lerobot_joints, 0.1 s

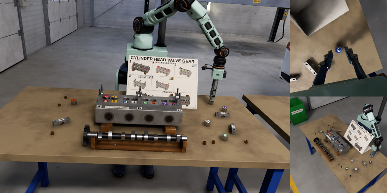R joints -34 58 35 97 -48 41 19, 292 442 856, 0 0 -100, -96 26 0, 48. Torso joints 446. Base. Camera 1583 -66 1387, -92 7 -39, 4 100 7
{"j1.pos": -34.0, "j2.pos": 58.2, "j3.pos": 34.7, "j4.pos": 97.0, "j5.pos": -47.7, "j6.pos": 40.7, "j7.pos": 19.1, "grip.pos": 35, "t1.pos": 445.9, "forward.pos": 0.0, "left.pos": 0.0, "turn_left.pos": 0.0}

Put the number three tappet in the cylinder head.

{"j1.pos": -34.5, "j2.pos": 59.2, "j3.pos": 33.9, "j4.pos": 96.8, "j5.pos": -48.3, "j6.pos": 39.8, "j7.pos": 19.5, "grip.pos": 27, "t1.pos": 445.9, "forward.pos": -0.2, "left.pos": 0.1, "turn_left.pos": 0.0}
